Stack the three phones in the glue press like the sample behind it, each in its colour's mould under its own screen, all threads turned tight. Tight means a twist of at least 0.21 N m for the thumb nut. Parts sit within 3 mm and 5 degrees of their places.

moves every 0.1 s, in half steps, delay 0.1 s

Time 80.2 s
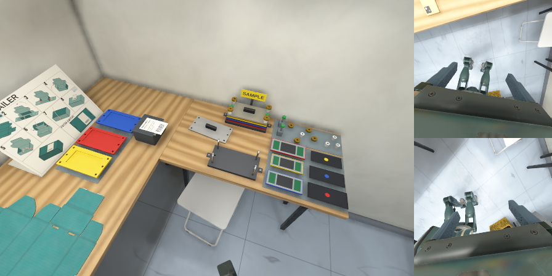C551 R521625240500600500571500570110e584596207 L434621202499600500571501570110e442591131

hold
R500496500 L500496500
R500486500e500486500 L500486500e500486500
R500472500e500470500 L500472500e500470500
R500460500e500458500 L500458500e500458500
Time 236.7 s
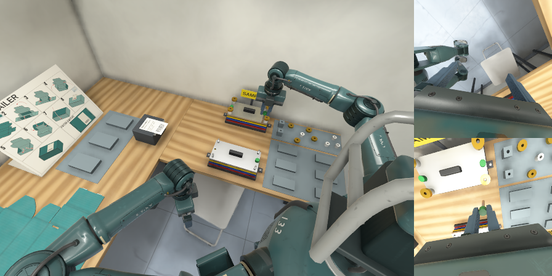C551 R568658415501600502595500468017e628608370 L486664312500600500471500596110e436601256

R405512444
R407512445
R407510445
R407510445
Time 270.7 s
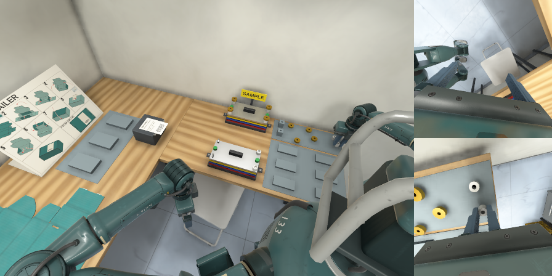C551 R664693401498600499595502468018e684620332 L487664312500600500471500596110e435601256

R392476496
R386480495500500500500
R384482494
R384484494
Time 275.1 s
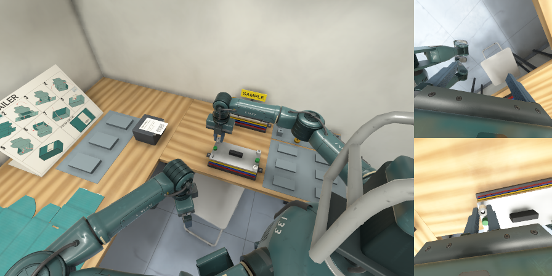C551 R519679395499600498595500468018e587621366 L486664312500600500471500596110e435601256

R498512499
R500510500
R500500500
hold
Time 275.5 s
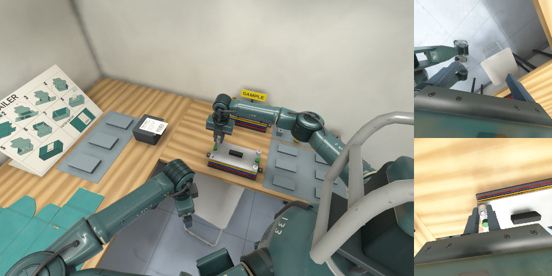C551 R519680395499600498595500468018e587622366 L487664311500600500471500596110e435601256

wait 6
R502502501
hold
R501502503
hold
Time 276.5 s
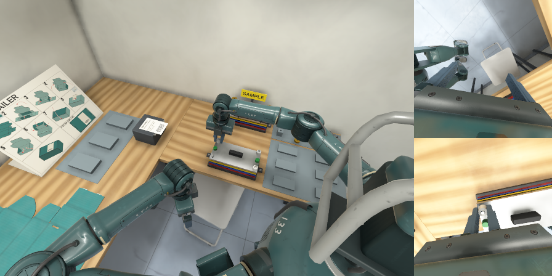C551 R519680395499600498595500468018e587622366 L486664312500600500471500596110e435601256

R500500500
R501500498
hold
R498504499
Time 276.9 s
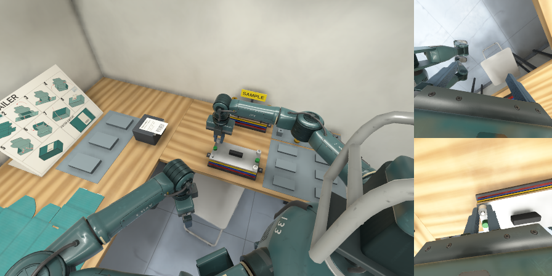C551 R519680395499600498595500468018e587622366 L486664312500600500471500596110e435601256

R498508499
R500508500
R500504500
R500502500
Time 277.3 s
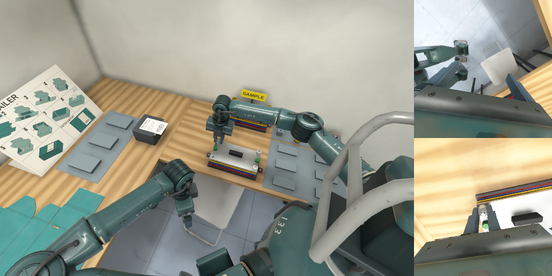C551 R519681395499600498595500468018e587623366 L486664312500600500471500596110e435601256

hold
R500500500500500500511
hold
hold
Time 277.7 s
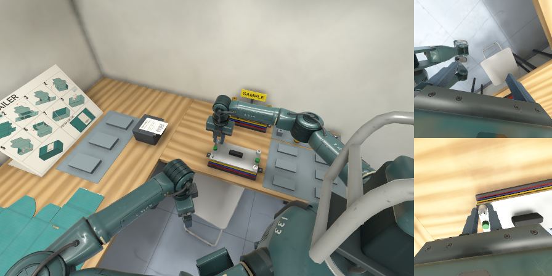C551 R519682395499600498595500468027e587623366 L486664312500600500471500596110e435601256

hold
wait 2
R500478500
R506456501
R527448505
